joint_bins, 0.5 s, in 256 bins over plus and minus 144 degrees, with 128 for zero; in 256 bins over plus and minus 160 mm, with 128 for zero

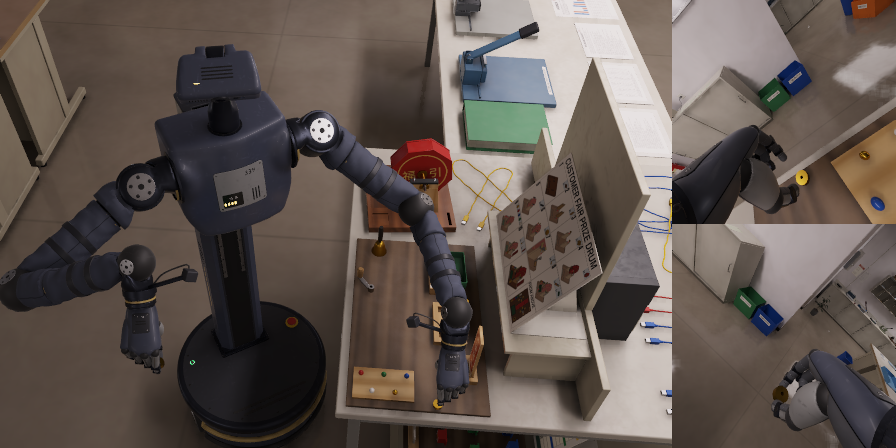R joints 43 68 -26 136 55 -105 68, 434 -318 350, 0 0 -100, 93 -36 0, 8, tips 15 32 124, 15 65 126, 7 45 63, -10 43 56, -22 42 51. L joints 46 39 -50 65 70 -48 -22, 649 285 79, 0 0 -100, -85 53 0, 22, tips 15 -21 124, 15 -72 125, 7 -44 74, -10 -40 66, -22 -39 59. Torso joints 757. Base. Camera 1238 -340 1535, -61 33 -73, 46 89 2

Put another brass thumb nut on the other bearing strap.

128 128 128 128 128 128 128 0 128 128 128 128 128 128 128 128 128 128 128 128 128 128 128 128 127 128 126 128 129 127 59 128 128 128 128 128 128 128 128 128 128 128 128 128 128 128 128 128 128 128
